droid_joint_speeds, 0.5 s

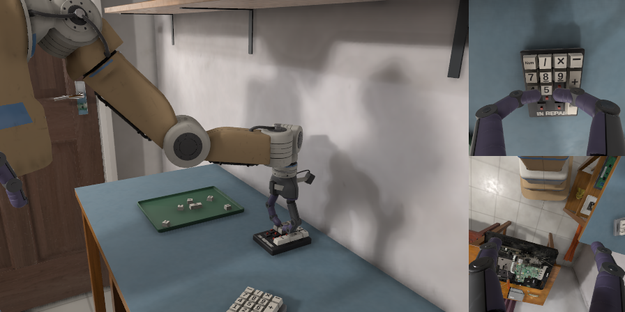R joints 118 -13 -89 90 -84 26 105, 283 26 336, 0 0 -100, 0 100 0, 126, tips 0 -74 146, 0 74 147. L joints 19 31 56 54 51 -90 53, 182 694 30, 0 0 -100, 97 -26 0, 15, tips 0 16 130, 0 -16 130. Torso joints 601. Base. Camera 740 -11 514, -68 66 -31, 70 72 0

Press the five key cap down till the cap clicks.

[0.00, 0.00, 0.00, 0.00, 0.00, 0.00, 0.00, 0.00, 0.000, 0.000, 0.000, 0.000, 0.000, 0.000, 0.00, 0.01, -0.02, 0.01, 0.01, -0.02, 0.00, 1.00, 0.000, -0.010, 0.004, 0.000, 0.012, 0.004, 0.000, 0.000, 0.000, 0.000]
